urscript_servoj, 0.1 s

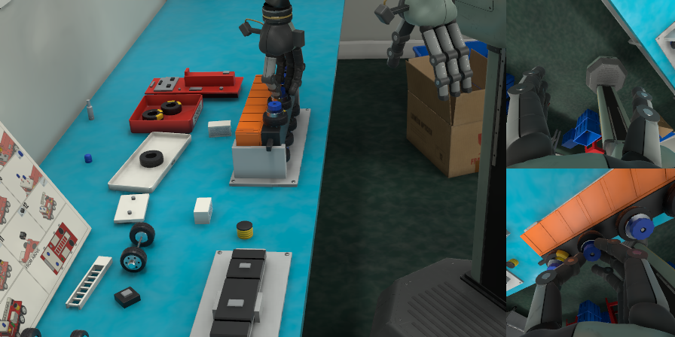R joints 119 36 -117 122 -70 14 -35, 449 -165 159, 1 0 -100, -89 -46 -1, 18, tips 0 -16 144, 23 15 146, 0 20 147, -23 7 144. L joints -27 137 50 124 -74 40 -109, 421 243 318, 0 0 -100, 0 -100 0, 126, tips 0 76 145, 23 -74 147, 0 -74 147, -23 -74 147. Torso joints 687. Base. Camera 1194 1143 808, -40 -78 -49, -87 49 -7
servoj([2.0782, 0.6284, -2.0475, 2.1288, -1.2193, 0.2477, -0.6052]) # right
rq_move(218) # right
set_thumb([0.000, -0.016, 0.144]) # right
set_index([0.023, 0.015, 0.146]) # right
set_middle([0.000, 0.020, 0.147]) # right
set_ring([-0.023, 0.007, 0.144]) # right
servoj([-0.4741, 2.3879, 0.8797, 2.1636, -1.2880, 0.6896, -1.9053]) # left
rq_move(0) # left
set_thumb([0.000, 0.076, 0.145]) # left
set_index([0.023, -0.074, 0.147]) # left
set_middle([0.000, -0.074, 0.147]) # left
set_ring([-0.023, -0.074, 0.147]) # left
set_torso([0.687])
set_base([0.000, 0.000, 0.0000])

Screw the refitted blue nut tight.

servoj([2.0655, 0.6348, -2.0367, 2.1178, -1.2274, 0.2503, -0.3221]) # right
rq_move(248) # right
set_thumb([0.000, -0.004, 0.139]) # right
set_index([0.023, 0.009, 0.144]) # right
set_middle([0.000, 0.008, 0.143]) # right
set_ring([-0.023, 0.008, 0.144]) # right
servoj([-0.4756, 2.3868, 0.8793, 2.1654, -1.2866, 0.6872, -1.9038]) # left
set_torso([0.688])
set_base([0.000, 0.000, -0.0001])
